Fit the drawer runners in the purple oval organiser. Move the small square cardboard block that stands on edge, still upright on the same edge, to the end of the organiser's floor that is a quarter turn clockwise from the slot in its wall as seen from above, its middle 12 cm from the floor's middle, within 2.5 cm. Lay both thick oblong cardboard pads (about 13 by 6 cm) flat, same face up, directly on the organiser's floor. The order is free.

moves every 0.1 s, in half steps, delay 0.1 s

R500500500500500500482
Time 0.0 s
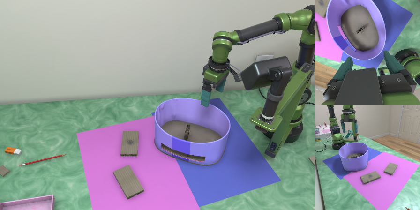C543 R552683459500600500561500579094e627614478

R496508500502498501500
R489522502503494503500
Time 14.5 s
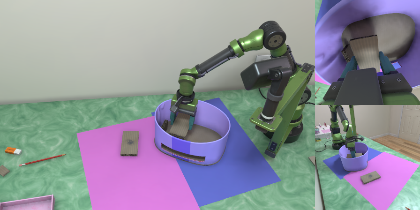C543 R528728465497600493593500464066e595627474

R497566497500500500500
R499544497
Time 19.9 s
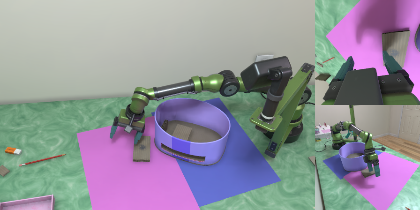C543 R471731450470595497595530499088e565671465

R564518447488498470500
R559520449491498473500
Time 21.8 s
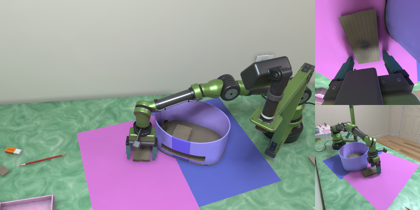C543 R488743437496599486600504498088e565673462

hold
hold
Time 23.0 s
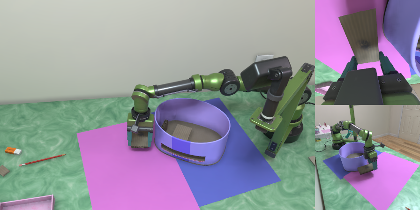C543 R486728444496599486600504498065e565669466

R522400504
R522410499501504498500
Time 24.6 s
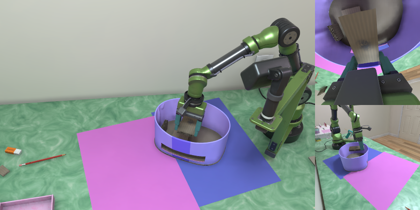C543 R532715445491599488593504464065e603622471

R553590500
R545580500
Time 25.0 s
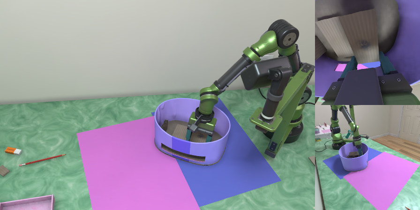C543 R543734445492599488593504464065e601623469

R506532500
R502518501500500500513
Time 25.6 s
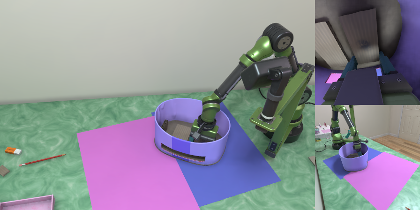C543 R545742445492599488593504464065e598626468

hold
hold
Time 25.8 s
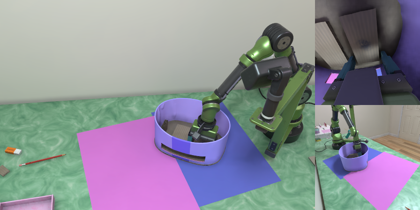C543 R545742445492599488593504464078e598626468

hold
R500476500
R500450500500500500516
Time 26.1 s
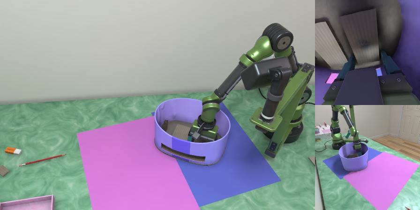C543 R545742445492599488593504464078e598626468

R498426499
R500410500e550472525
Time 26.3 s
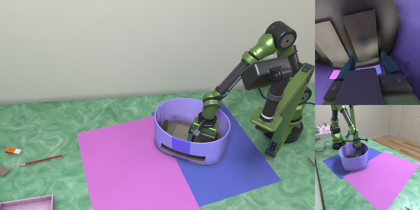C543 R545736445492599488593504464078e601623469

R500400500e552474528
R500400500
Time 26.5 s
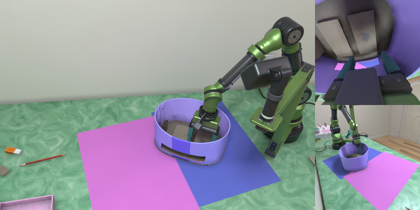C543 R545727445491599488593504464087e607620472

R500402500
R500408500
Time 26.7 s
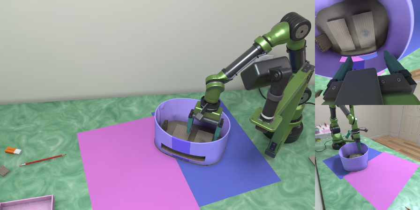C543 R545716445491599488593504464094e613618474

R500428500
R500452500
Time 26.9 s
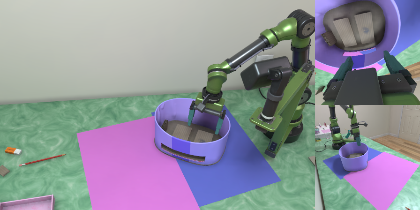C543 R545705445491599488593504464094e617616475

R498476499
hold
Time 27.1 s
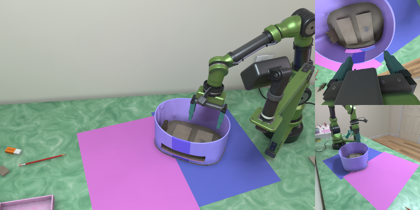C543 R545700445492599488593504464094e619616475

hold
hold
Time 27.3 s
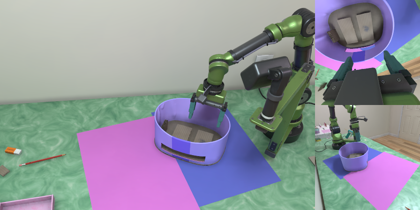C543 R545699445492599488593504464094e619616475

hold
hold
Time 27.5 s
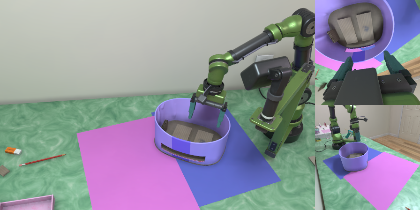C543 R545699445492599488593504464094e619616475

hold
hold
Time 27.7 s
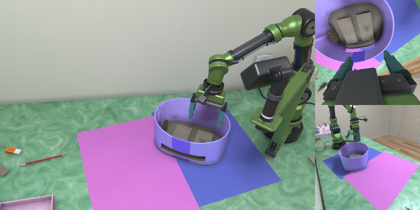C543 R545699445492599488593504464094e619616475

hold
hold
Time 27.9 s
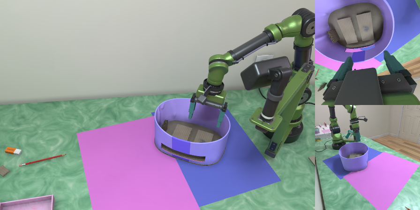C543 R545699445492599488593504464094e619616475

done
